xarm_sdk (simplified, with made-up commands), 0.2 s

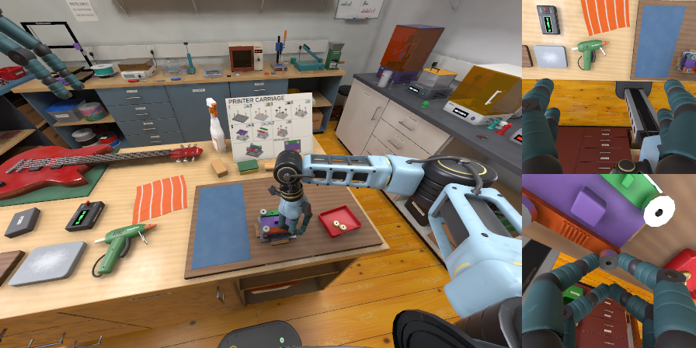R 372 -168 951, -24 -16 -96, 56 -83 0, 15, tips 18 -16 131, 19 15 131, -19 6 127, -19 -6 127. L 476 303 1351, 0 0 -100, 0 -100 0, 112, tips 19 66 131, 19 -66 131, -19 -66 131, -19 66 131. Base. Head -10 45. Camera 134 -14 1448, 69 -12 -71, -17 -98 0
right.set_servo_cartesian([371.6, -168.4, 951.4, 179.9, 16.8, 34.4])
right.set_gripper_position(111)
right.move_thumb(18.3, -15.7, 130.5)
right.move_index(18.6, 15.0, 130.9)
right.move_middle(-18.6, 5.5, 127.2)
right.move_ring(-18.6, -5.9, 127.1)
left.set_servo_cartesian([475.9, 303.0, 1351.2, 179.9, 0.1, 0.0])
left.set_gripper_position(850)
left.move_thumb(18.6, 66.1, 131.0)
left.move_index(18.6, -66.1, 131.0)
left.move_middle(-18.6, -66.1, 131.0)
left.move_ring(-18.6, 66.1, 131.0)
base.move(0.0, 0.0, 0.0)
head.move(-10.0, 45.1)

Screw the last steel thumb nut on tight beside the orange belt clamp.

right.set_servo_cartesian([368.5, -158.1, 950.9, 179.9, 16.9, -3.1])
right.set_gripper_position(2)
right.move_thumb(18.5, -2.5, 125.6)
right.move_index(18.6, -6.9, 120.8)
right.move_middle(-18.6, -4.4, 121.8)
right.move_ring(-18.6, 4.2, 121.7)
left.set_servo_cartesian([475.9, 303.2, 1351.1, 179.9, 0.1, 0.0])
